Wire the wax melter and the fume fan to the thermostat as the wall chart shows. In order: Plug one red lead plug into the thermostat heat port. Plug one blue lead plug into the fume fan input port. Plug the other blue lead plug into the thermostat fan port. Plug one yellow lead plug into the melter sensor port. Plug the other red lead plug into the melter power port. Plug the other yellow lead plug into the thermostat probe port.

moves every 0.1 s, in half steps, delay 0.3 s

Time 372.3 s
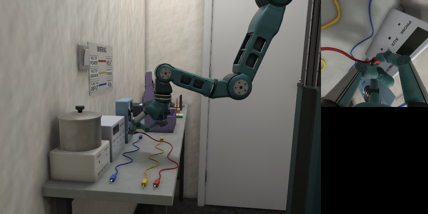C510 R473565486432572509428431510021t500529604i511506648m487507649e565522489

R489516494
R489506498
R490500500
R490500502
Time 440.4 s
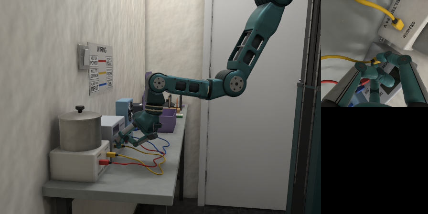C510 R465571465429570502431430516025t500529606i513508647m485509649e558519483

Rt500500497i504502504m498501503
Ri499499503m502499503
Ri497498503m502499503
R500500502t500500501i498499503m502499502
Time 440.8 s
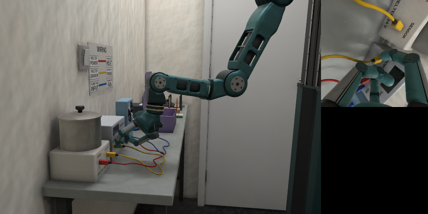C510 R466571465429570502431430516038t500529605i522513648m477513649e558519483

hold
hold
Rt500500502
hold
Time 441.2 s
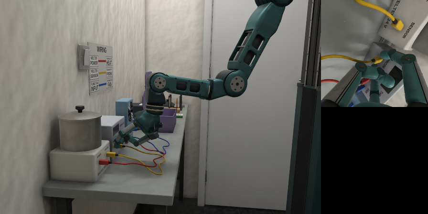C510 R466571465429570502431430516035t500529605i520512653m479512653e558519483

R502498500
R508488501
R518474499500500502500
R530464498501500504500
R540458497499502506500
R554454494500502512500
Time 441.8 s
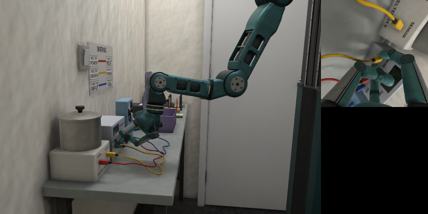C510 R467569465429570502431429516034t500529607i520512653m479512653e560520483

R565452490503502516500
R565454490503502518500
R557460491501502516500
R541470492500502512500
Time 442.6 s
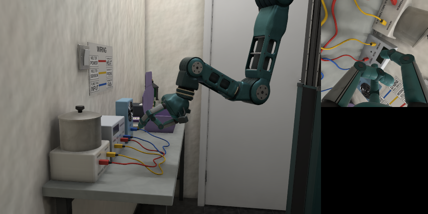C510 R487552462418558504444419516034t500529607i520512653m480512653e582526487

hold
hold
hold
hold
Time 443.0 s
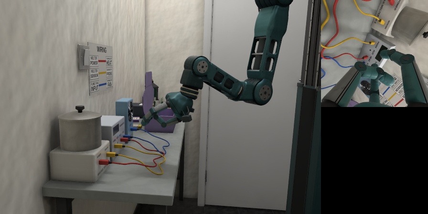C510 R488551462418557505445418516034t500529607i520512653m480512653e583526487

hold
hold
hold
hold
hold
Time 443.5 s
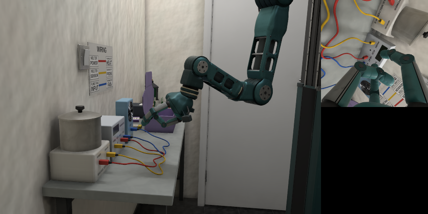C510 R488551462418557504445418516034t500529607i520512653m480512653e583526487

hold
hold
hold
hold
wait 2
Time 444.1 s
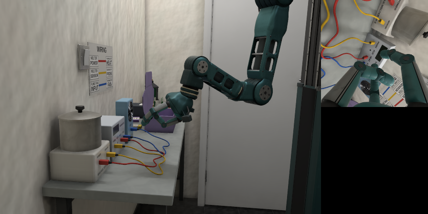C510 R488551462418557504445418516034t500529607i520512653m480512653e583526487

done
